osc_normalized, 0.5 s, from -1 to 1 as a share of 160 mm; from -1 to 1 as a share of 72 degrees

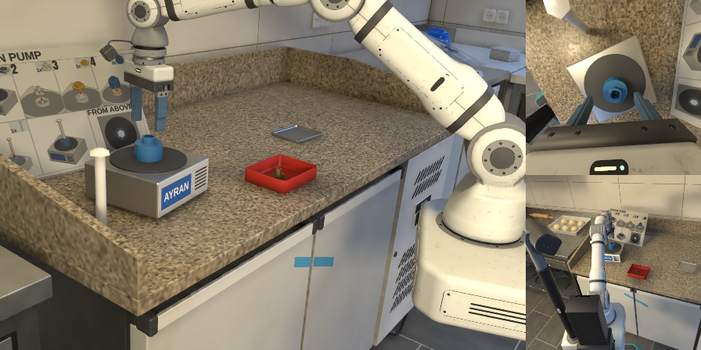R 747 2 175, 0 1 -100, 86 -50 0, 74. Camera 226 1089 535, 22 -90 -36, -96 -27 7

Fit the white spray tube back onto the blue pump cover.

[-0.055, 0.313, -0.009, 0.159, -0.139, -0.094, 0.08]
